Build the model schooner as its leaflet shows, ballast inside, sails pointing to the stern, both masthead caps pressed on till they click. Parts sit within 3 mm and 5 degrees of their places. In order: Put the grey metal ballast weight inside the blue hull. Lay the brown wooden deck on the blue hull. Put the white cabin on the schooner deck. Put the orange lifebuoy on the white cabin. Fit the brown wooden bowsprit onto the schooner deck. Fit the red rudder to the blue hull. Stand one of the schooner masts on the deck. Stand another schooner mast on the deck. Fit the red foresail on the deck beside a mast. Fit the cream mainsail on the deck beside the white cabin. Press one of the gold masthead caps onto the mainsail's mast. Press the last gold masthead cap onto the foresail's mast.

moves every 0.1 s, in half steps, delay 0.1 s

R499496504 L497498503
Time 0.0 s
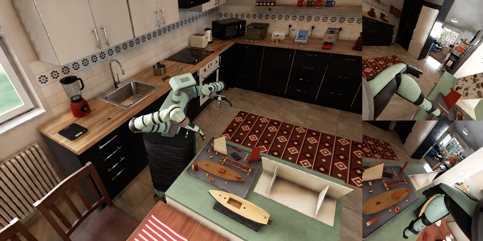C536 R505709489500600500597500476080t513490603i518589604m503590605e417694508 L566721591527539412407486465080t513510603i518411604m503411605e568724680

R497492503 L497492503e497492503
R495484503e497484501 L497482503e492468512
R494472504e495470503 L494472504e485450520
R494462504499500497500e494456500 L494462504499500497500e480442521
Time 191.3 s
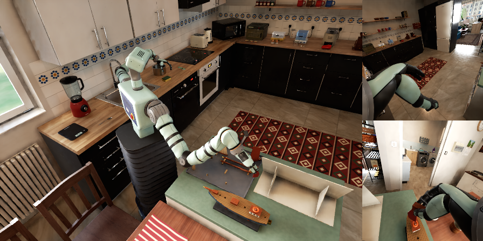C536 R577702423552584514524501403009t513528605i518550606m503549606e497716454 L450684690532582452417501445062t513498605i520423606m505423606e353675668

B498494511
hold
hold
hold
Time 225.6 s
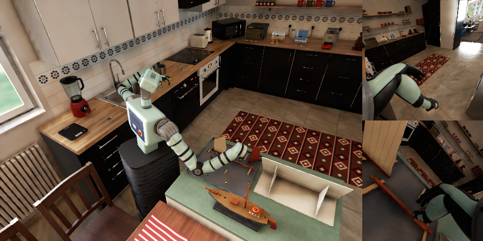C536 R582777508500600501555500584018t513524604i520555605m506555605e508766480 L447719689533582453418500443062t513498605i520423606m505423606e352711666

hold
R499496497
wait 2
R499504497498500499500
R499512496
R499522496
R499532496
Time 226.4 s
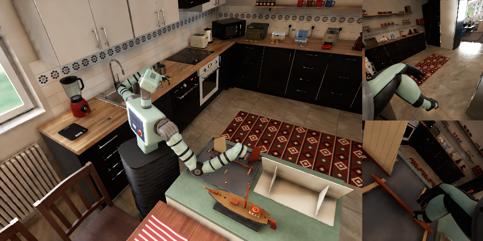C536 R582779507500600500555500584018t513524604i520555605m506555605e507767480 L447719689533582453418500443062t513498605i520423606m505423606e352711666

R499532497
R498526499
R498516499
R499510497
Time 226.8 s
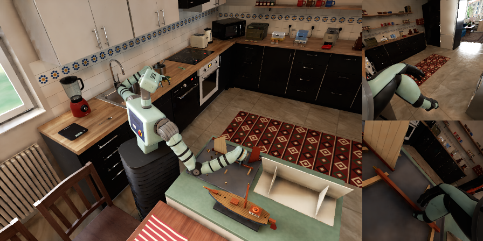C536 R582786507500600500555500584018t513524604i520555605m506555605e505769482 L447719689533582453418500443062t513498605i520423606m505423606e352711666

hold
hold
hold
Rt500506500i499496500m498496500
hold
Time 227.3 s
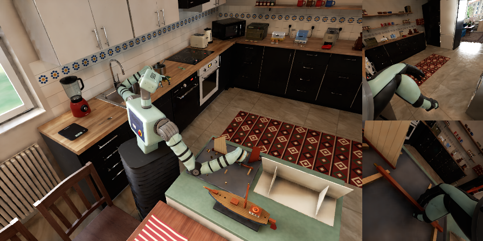C536 R582787507500600500555500584016t513525605i519554605m505554605e504769482 L447719689533582453418500443062t513498605i520423606m505423606e352711666

Rt500506500i499496500m498496500
Rt501505500i499496500m499496500
R498498499i499496500m500496500
Rt500503500i499496500m500495500
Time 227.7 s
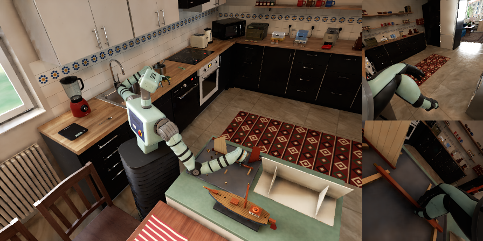C536 R582787507500600500555500584006t513531605i518549606m503549606e504769482 L447719689533582453418500443062t513498605i520423606m505423606e352711666

Rt500505499i500496500
Rt500508498m500495500
Rt500510497i500495499m501494499
Rt500511497i499493498m501493498
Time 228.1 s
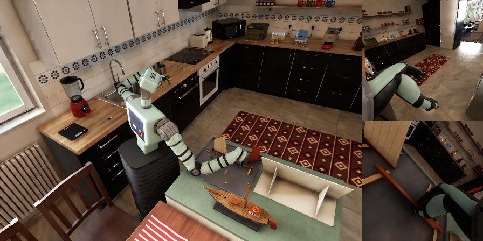C536 R582787507500600500555500584004t513531605i518548606m503548607e504769482 L447719689533582453418500443062t513498605i520423606m505423606e352711666

Ri499492497m501493496
Rt499511496m500494497
R499498497
R499492497
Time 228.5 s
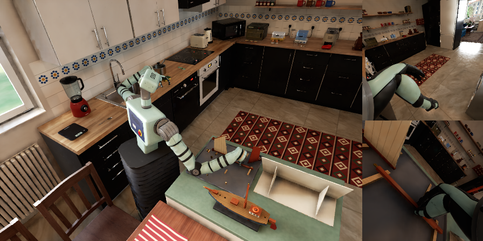C536 R582787507500600500555500584003t512530605i518546606m504546606e504769482 L447719689533582453418500443062t513498605i520423606m505423606e352711666

R499486497e505498504
R500474500
R498462499
R491450495504504501500
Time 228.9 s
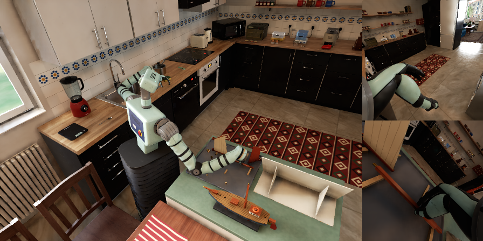C536 R582783507500600500555500584003t512530605i518546606m504547607e505768482 L447719689533582453418500443062t513498605i520423606m505423606e352711666

R481440487510508501500
R466436476520516503500e482496466
R454434467528522503500e466502463
R448438461532526505500e453504457
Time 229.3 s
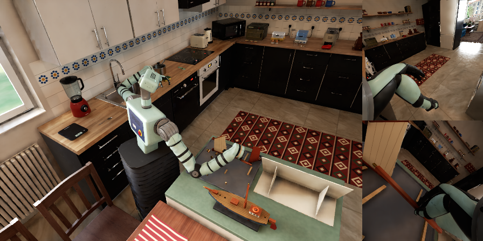C536 R575769503499599513564490576003t512530605i518546606m503547607e502766473 L447719689533582453418500443062t513498605i520423606m505423606e352711666

R445442456536530506500e446506459
R447446450538530507500e443508464
R450450447538528507500e443506468
R454454444540528507500e446504473
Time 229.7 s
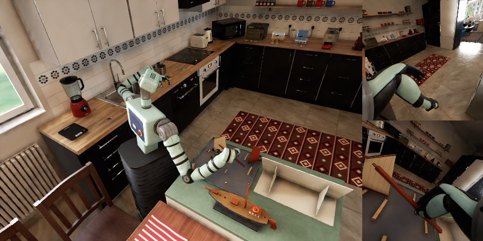C536 R564757494502592539579475555003t512530605i518546606m503547607e490768465 L447719689533582453418500443062t513498605i520423606m505423606e352711666

R457456439540528507500e446504478
R462456437540528507500e451502481
R466458433540528507500e455502485
R467462430540528507500e456500487
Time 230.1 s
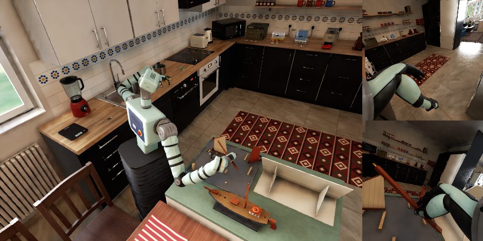C536 R556747481508577563590467528003t512530605i518546606m503547607e479768461 L447719689533582453418500443062t513498605i520423606m505423606e352711666

R469464430540526507500e458500488
R471468429539526509500e461500489
R474472426539528509500e465498490
R474474426538526507500e467498493
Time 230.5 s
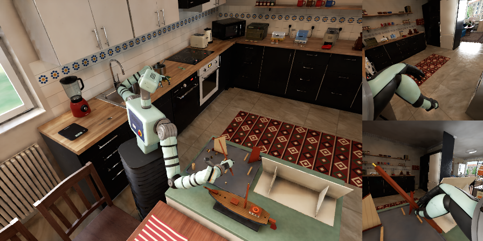C536 R550740466519556581595468499003t512530605i518546606m503547607e470768458 L446719689533582453418500443062t513498605i520423606m505423606e352711666

R474476426538526507500e470498496
R477480425539526509500e472498497
R479486425539526509500
R481492426538526507500
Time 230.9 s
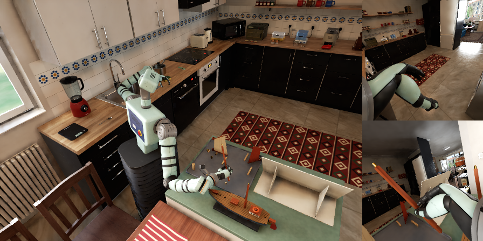C536 R546735452532535588594477475003t512530605i518546606m503547607e465767457 L446719689533582453418500443062t513498605i520423606m505423606e352711666

R483498427538526507500
R485508432536526506500
R488520437534524505500e493512515
R491532446528520503500
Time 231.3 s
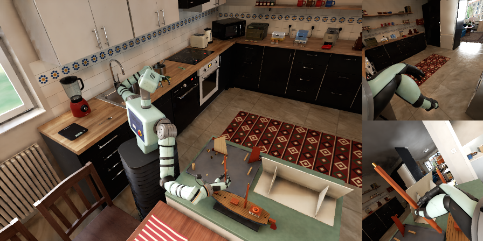C536 R542736434549509586587493451003t512530605i518546606m503547607e460768458 L446719689533582453418500443062t513498605i520423606m505423606e352711666

R493538458521516501500
R497540478512510502500
R500536494
R501526498
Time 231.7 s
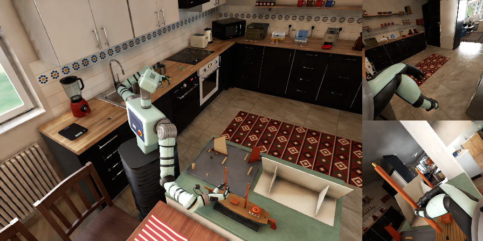C536 R541743428556501583583500444003t512530605i518546606m503547607e460770461 L446719689533582453418500443062t513498605i520423606m505423606e352711666

R500514500
R500504500
R500500500
hold
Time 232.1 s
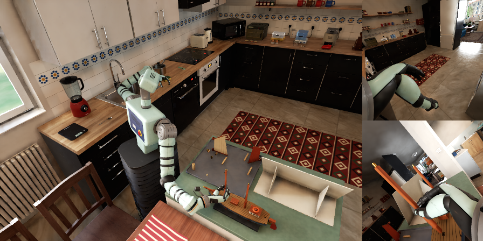C536 R541747428556501583583500444003t512530605i518546606m503547607e460771463 L446719689533582453418500443062t513498605i520423606m505423606e352711666

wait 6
R502498501500502500500
R503498499499504502500
hold
R500498500499502504500
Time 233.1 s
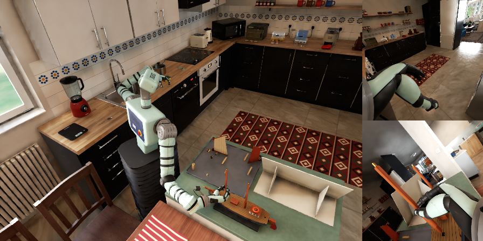C536 R542747428557502582582500443003t512530605i518546606m503547607e460771463 L446719689533582453418500443062t513498605i520423606m505423606e352711666

R500500500
R500502500
R500502500
hold
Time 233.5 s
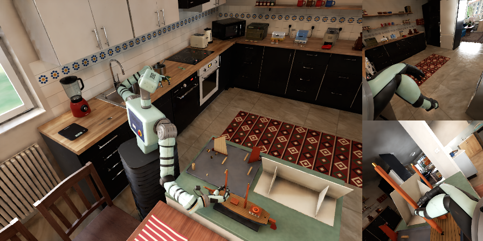C536 R542747428558503581581501442003t512530605i518546606m503547607e459772463 L446719689533582453418500443062t513498605i520423606m505423606e352711666

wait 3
R499498497
R499500497
R500504500
R500506500
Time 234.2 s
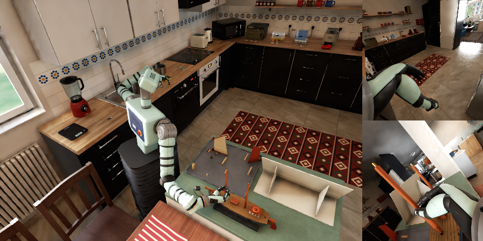C536 R542748428558503581582501442003t512530605i518546606m503547607e459772463 L446719689533582453418500443062t513498605i520423606m505423606e352711666

R500506500
hold
hold
hold
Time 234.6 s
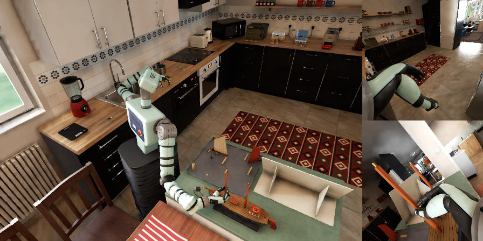C536 R542749428558503581582501442003t512530605i518546606m503547607e459772464 L446719689533582453418500443062t513498605i520423606m505423606e352711666

R500500500
R500504500
R500508500
R500508500
R500508500e508506507
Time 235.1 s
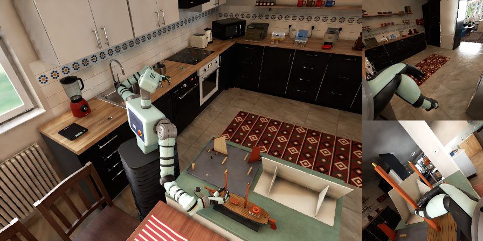C536 R542751428558503581581501442003t512530605i518546606m503547607e459772464 L446719689533582453418500443062t513498605i520423606m505423606e352711666

R500508500
R501508498
R499506497
R498506499
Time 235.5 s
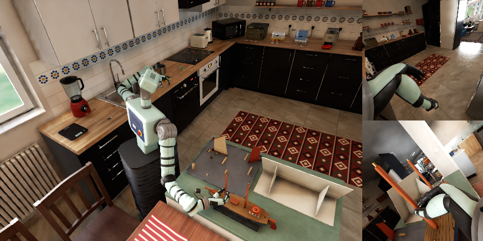C536 R542753428558503582582501442003t512530605i518546606m503547607e460773465 L446719689533582453418500443062t513498605i520423606m505423606e352711666

R500508500
R500508500
R500508500
R500506500
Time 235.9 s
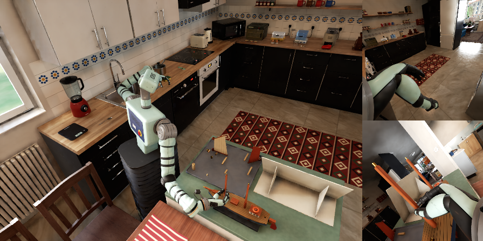C536 R542755428558503581582501442003t512530605i518546606m503547607e460774466 L446719689533582453418500443062t513498605i520423606m505423606e352711666

hold
hold
hold
Rt499502499i500495498m500499499
Rt500501500i500498500
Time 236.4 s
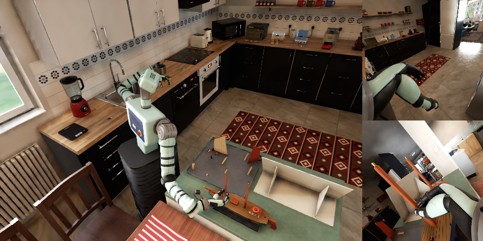C536 R542755428558503581581501442003t512530605i518546606m504547607e461774466 L446719689533582453418500443062t513498605i520423606m505423606e352711666

Rt500500499i500501500m500501500
Rt500500499i499502500m500501500
Rt500499500i499502500m500502500
R501498498t500498500i499503500m500503500
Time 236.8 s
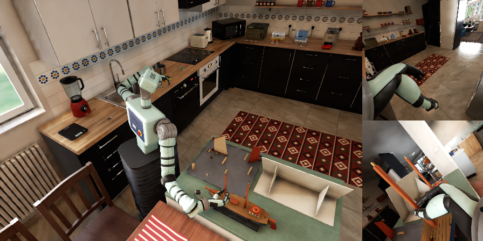C536 R542756428558503581582501442007t512528605i518548606m503548607e461774466 L446719689533582453418500443062t513498605i520423606m505423606e352711666

R497498495t500495500i500505500m500506500
R493496489i501506500m501506500
R486496480i502505500m501504499
R478496471
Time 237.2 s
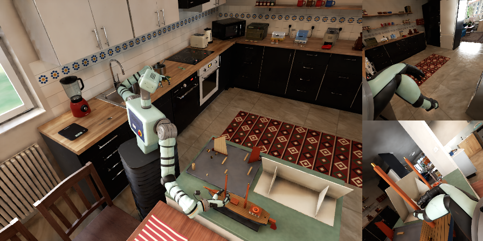C536 R541756426558503582582501442017t512524605i518553606m504554606e460772464 L446719689533582453418500443062t513498605i520423606m505423606e352711666

R467492466499502502500m501500499
R460486469496502505500
R461474508490504511500e461496502
R470462551485506518500i501499500e449508525
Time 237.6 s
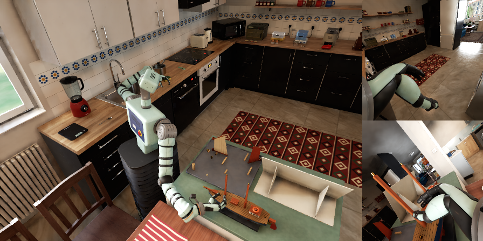C536 R533754420559507581581502441019t512523605i519555606m505555605e453770462 L446719689533582453418500443062t513498605i520423606m505423606e352711666

R481460582483508526500i501499499e444508529
R493466595484508528500t500501500e447502524
R515478594485506531500e465496511
R534490586485504533500e488492492
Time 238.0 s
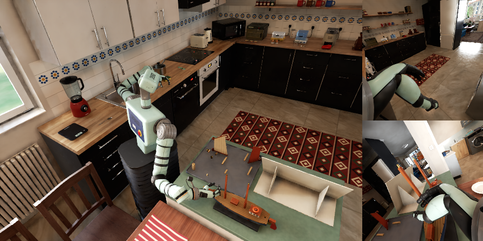C536 R530748436561526575576509436018t512524605i520554605m505554605e444771466 L446719689533582453418500443062t513498605i520423606m505423606e352711666

R554498577485504533500e513488475
R569504570487504532500e537484460
R579506565488504530500e561478451
R587506561488504530500e580472445
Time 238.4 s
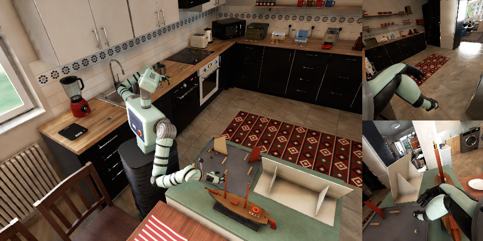C536 R543748455553550568569521431017t512524605i520554605m505554605e450767459 L446719689533582453418500443062t513498605i520423606m505423606e352711666

R590504558487504527500e596466448
R588502557483502524500e603462457
R587498561482504521500e611456466
R585494567481504519500e616448476
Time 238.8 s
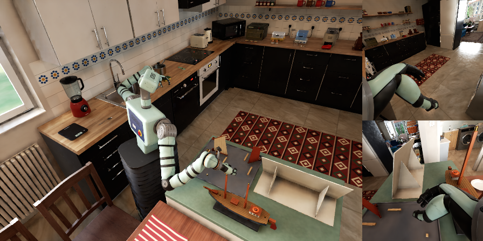C536 R562750468543567561563526427017t512524605i520554605m505554605e473759449 L446719689533582453418500443062t513498605i520423606m505423606e352711666

R582490570477504518500e621438486
R581484572475506519500e625428498
R579482573475506519500
R579480571472506520500
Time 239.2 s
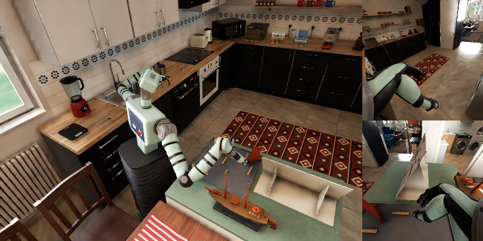C536 R580749483534582546556522420017t512524605i520554605m505554605e500743448 L447719689533582453418500443062t513498605i520423606m505423606e352711666

R577480564472508520500e620406545
R574478557474510521500e612422570
R569480553475512523500e601442589
R563480551477512524500e590460607
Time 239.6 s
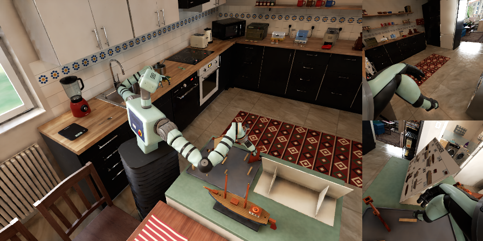C536 R597747496521594525547513413017t512524605i520554605m505554605e525726463 L447719689533582453418500443062t513498605i520423606m505423606e352711666

R559484552478510526500e577468615
R552488552480510527500e567462620
R545490553481512525500e553454624
R537492553481512525500e540454636
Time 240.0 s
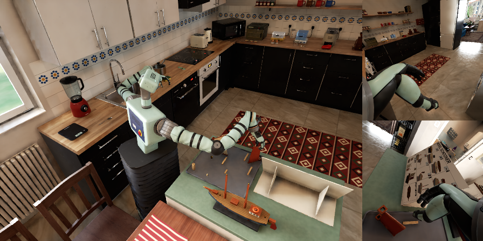C536 R608745505505599510538507408017t512524605i520554605m505554605e537720482 L447719689533582453418500443062t513498605i520423606m505423606e352711666

R528502548483510524500
R519512542487508521500
R506518527492504512500
R496524511494502504500
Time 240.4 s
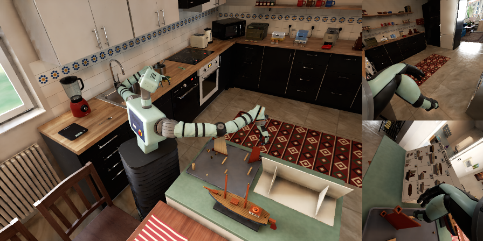C536 R615747516485599497528501404017t512524605i520554605m505554605e543709516 L447719690533582453418500443062t513498605i520423606m505423606e352711666

R495526503
R494516498
hold
hold
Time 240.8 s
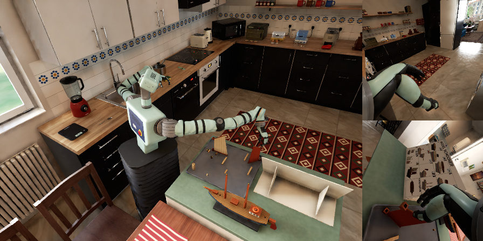C536 R614751516484599495527500404017t512524605i520554605m505554605e543710518 L447719689533582453418500443062t513498605i520423606m505423606e352711666

hold
hold
R496498499
R494502498
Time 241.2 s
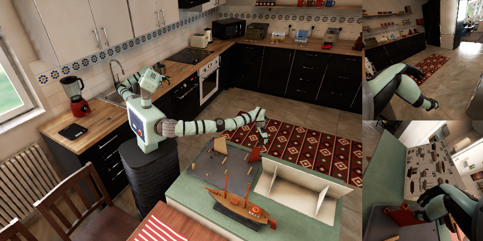C536 R614751516484599495527500404017t512524605i520554605m505554605e543710518 L447719690533582453418500443062t513498605i520423606m505423606e352711666

R492510497502498501500
R492522497
R489538496
R489542496
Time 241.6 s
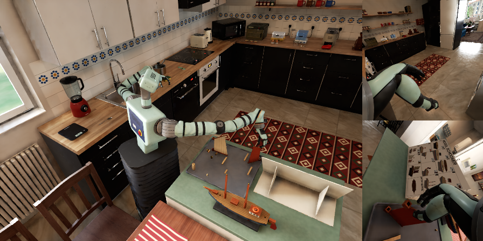C536 R613757516483599495528500404017t512524605i520554605m505554605e543715514 L447719689533582453418500443062t513498605i520423606m505423606e352711666

R489540496
R491532497
R493520496
R495510496
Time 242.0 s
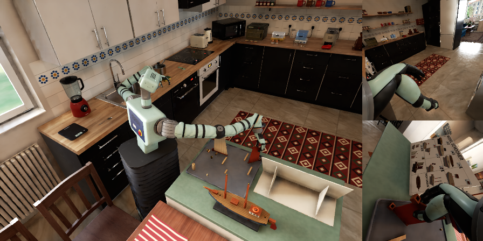C536 R612765516483599495528500404017t512524605i520554605m505554605e542720512 L447719689533582453418500443062t513498605i520423606m505423606e352711666

hold
hold
R496496499
hold
hold
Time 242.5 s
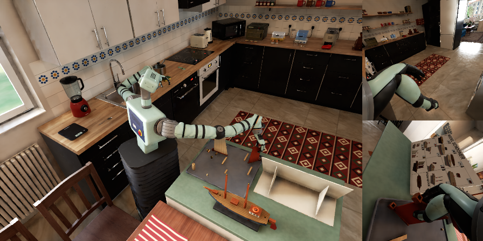C536 R611765516483599496528500404017t512524605i520554605m505554605e542720512 L447719689533582453418500443062t513498605i520423606m505423606e352711666

hold
hold
R495496496
hold
R494496498
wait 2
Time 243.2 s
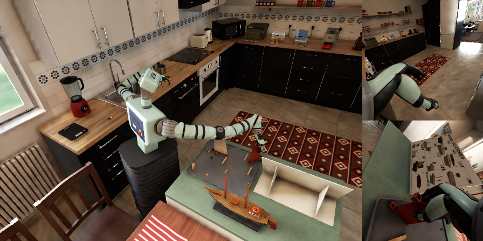C536 R611765516484599496528500404017t512524605i520554605m505554605e542721511 L447719689533582453418500443062t513498605i520423606m505423606e352711666

Rt501505500i498496500m498496500
Rt501508499m498494499
Rt501508499m499494499
Rt501508499i499496500m500494499
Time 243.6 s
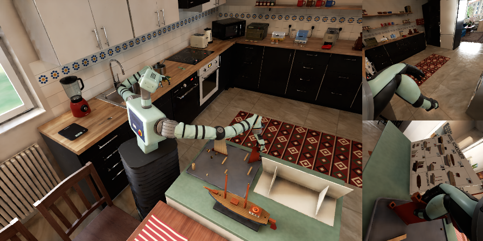C536 R611765516483599496528500404006t513531604i518551605m503549605e542721511 L447719689533582453418500443062t513498605i520423606m505423606e352711666

Ri500495499m500494498
Ri500495499m500494498
Rt500504499i500494498m500493497
Rt500506498m501493496
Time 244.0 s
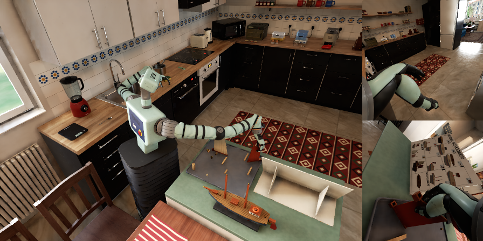C536 R611765516483599496528500404000t514534604i518547605m503544603e542721511 L447719689533582453418500443062t513498605i520423606m505423606e352711666

Rt500508497i499495498m501493496
Rt499511496m501493496
Rt499513495i498495499m500493496
Rt499514494
